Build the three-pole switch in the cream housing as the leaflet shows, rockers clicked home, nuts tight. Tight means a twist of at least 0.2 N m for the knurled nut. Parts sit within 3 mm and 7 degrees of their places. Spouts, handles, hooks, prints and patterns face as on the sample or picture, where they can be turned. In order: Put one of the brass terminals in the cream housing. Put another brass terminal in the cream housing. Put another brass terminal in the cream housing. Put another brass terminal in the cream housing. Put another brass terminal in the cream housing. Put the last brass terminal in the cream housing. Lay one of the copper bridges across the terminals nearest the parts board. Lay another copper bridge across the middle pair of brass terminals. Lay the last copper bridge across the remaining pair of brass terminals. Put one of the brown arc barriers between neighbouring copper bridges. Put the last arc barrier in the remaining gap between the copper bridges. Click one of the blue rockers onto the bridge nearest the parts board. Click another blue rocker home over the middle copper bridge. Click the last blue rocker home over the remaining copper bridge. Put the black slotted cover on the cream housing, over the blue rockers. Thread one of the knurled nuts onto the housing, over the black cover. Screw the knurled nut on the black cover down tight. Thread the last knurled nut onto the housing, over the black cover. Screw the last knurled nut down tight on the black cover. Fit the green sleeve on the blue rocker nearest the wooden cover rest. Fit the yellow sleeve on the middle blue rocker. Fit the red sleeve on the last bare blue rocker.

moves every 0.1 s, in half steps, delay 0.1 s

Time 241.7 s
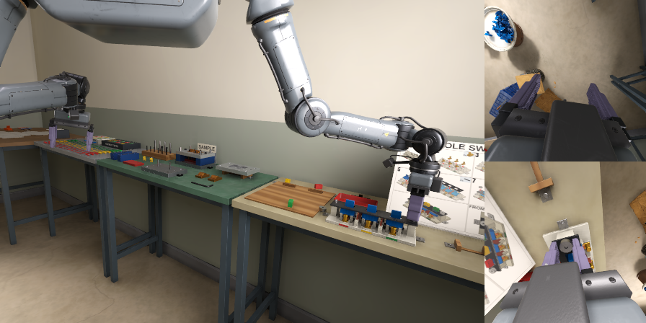C512 R626569417500600501436501423029e543502417 L353541470479597510590515540094e361504376

R500500500500500500500
hold
hold
hold
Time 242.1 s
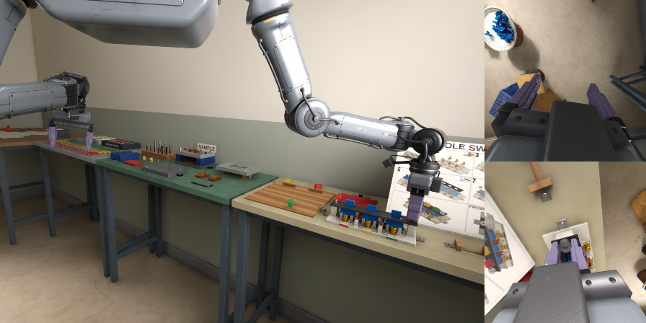C512 R626569417500600501436501423023e543502417 L353541470479597510590515540094e361504376

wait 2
R502500500500526500500
R502500500500554500500
R500500502500576500500
R500500502500594500500
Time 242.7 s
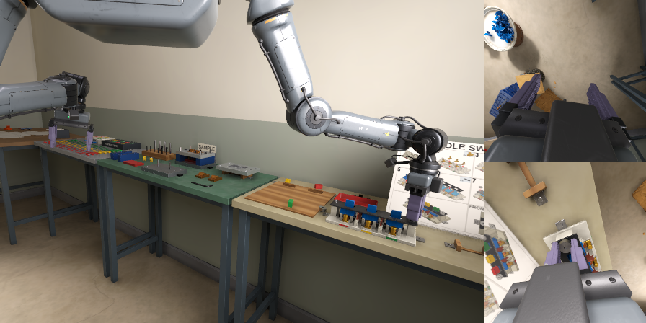C512 R626569417500600501423500436024e544501418 L353541470479597510590515540094e361504376

R500500502502600500500
R500500500502598500500
R500500500500596500500
R500500500500598502500e519476531
